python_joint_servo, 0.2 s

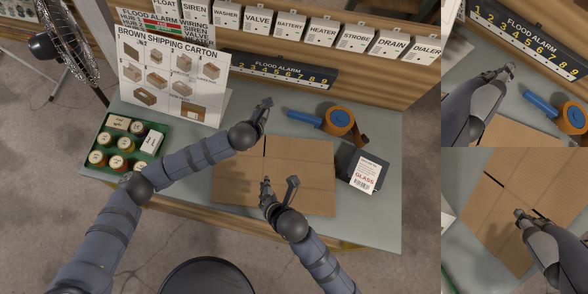R joints 31 28 -47 119 42 -76 136, 471 15 155, 9 91 -40, 49 -39 -78, 28, tips 56 104 74, 26 141 100, 4 153 102, -18 145 97, -40 123 85. L joints 56 13 -54 80 27 -68 120, 696 -28 205, 33 -75 -58, -69 -61 39, 28, tips 56 -104 74, 26 -140 101, 4 -154 102, -18 -145 97, -39 -121 88. Torso joints 798. Base. Camera 263 6 992, 35 13 -93, 34 -94 -1
right.servo_j([0.547, 0.497, -0.827, 2.078, 0.726, -1.333, 2.367])
right.gripper.move(0.028)
right.move_thumb(0.056, 0.104, 0.074)
right.move_index(0.026, 0.141, 0.100)
right.move_middle(0.004, 0.153, 0.102)
right.move_ring(-0.018, 0.145, 0.097)
right.move_little(-0.040, 0.123, 0.085)
left.servo_j([0.985, 0.220, -0.942, 1.400, 0.470, -1.184, 2.103])
left.gripper.move(0.028)
left.move_thumb(0.056, -0.104, 0.074)
left.move_index(0.026, -0.140, 0.101)
left.move_middle(0.004, -0.154, 0.102)
left.move_ring(-0.018, -0.145, 0.097)
left.move_little(-0.039, -0.121, 0.088)
torso.move(0.798)
base.move(0.000, 0.000, 0.000)

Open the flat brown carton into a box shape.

right.servo_j([0.561, 0.504, -0.829, 2.054, 0.780, -1.346, 2.331])
right.move_thumb(0.056, 0.104, 0.075)
right.move_index(0.027, 0.143, 0.097)
right.move_ring(-0.018, 0.145, 0.098)
left.servo_j([0.951, 0.111, -0.871, 1.235, 0.517, -1.177, 2.260])
left.move_index(0.026, -0.143, 0.097)
left.move_middle(0.005, -0.153, 0.102)
left.move_ring(-0.018, -0.144, 0.098)
left.move_little(-0.040, -0.123, 0.085)
